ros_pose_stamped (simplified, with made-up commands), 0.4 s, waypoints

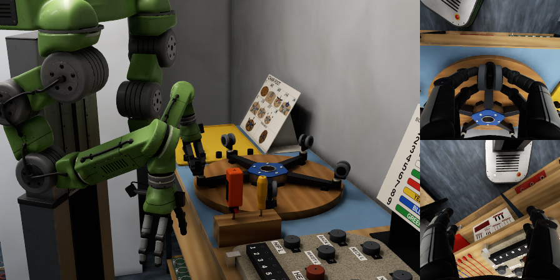R 265 -180 172, 0 0 -100, 0 100 0, 126, tips 18 -74 147, 18 74 147, -18 74 147, -18 -74 147. L 105 452 123, 14 9 -99, -54 84 0, 37, tips 19 26 145, 18 -27 145, -18 -27 145, -18 26 145. Base. Camera 724 -1158 782, -31 89 -32, 94 33 -1
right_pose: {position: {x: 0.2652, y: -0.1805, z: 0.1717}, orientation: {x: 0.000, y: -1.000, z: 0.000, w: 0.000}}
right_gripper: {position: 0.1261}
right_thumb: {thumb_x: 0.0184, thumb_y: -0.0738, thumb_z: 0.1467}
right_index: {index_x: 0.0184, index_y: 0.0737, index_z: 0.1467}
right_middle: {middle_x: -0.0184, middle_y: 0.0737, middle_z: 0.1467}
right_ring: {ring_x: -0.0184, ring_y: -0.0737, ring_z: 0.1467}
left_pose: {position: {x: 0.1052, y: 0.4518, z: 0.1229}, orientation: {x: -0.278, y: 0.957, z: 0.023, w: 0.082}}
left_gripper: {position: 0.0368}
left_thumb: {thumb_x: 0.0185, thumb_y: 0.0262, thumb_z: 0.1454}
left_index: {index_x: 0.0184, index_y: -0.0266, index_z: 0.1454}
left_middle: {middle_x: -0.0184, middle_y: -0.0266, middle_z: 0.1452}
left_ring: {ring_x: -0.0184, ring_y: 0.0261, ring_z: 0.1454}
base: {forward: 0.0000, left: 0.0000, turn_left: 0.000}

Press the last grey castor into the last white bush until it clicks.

right_pose: {position: {x: 0.2653, y: -0.1812, z: 0.1713}, orientation: {x: 0.000, y: -1.000, z: 0.000, w: 0.001}}
left_pose: {position: {x: 0.1056, y: 0.4518, z: 0.1324}, orientation: {x: -0.278, y: 0.957, z: 0.026, w: 0.085}}
left_gripper: {position: 0.0415}
left_thumb: {thumb_x: 0.0186, thumb_y: 0.0292, thumb_z: 0.1459}
left_index: {index_x: 0.0184, index_y: -0.0290, index_z: 0.1458}
left_middle: {middle_x: -0.0184, middle_y: -0.0290, middle_z: 0.1456}
left_ring: {ring_x: -0.0184, ring_y: 0.0292, ring_z: 0.1459}
base: {forward: -0.0002, left: 0.0002, turn_left: 0.000}
